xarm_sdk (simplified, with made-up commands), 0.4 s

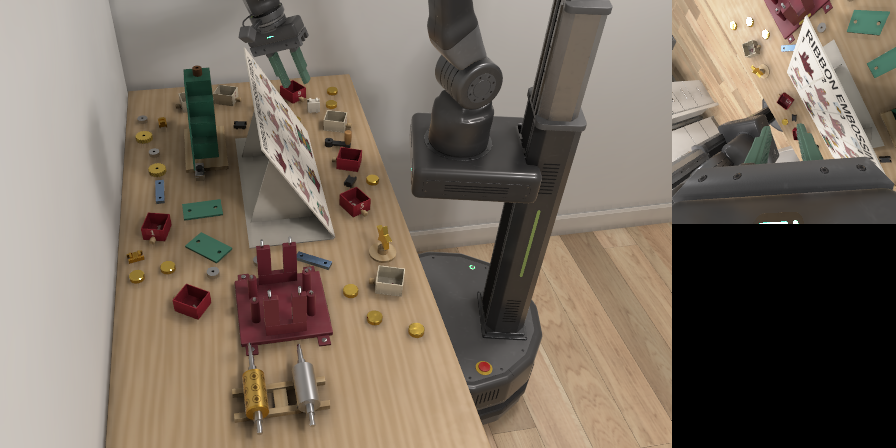R 438 172 341, -37 9 -92, 90 -21 -38, 36. Base. Camera 295 1447 1097, 3 -74 -67, -100 -6 2
arm.set_servo_cartesian([438.4, 172.4, 340.7, -157.6, -0.2, 76.8])
arm.set_gripper_position(278)
base.move(0.0, 0.0, 0.0)

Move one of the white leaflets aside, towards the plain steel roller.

arm.set_servo_cartesian([541.4, 132.3, 314.9, -151.5, 0.1, 98.0])
